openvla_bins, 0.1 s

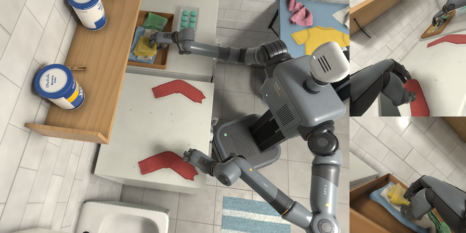R -116 -409 1402, -51 21 84, -85 -28 -44, 20, tips 17 28 124, 25 65 125, 6 65 125, -14 65 121. L 92 193 1104, -19 22 96, 82 57 3, 34, tips 17 -22 123, 26 -73 125, 6 -72 124, -15 -72 121. Base. Camera 2095, 0 -33 -94

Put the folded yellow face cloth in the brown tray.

131 128 125 127 131 127 73 128 128 128 128 129 128 128 129 128 128 129 128 128 128 128 128 128 128 91 128 128 128 128 128 128 128 128 128 128 128 128 128 128 128
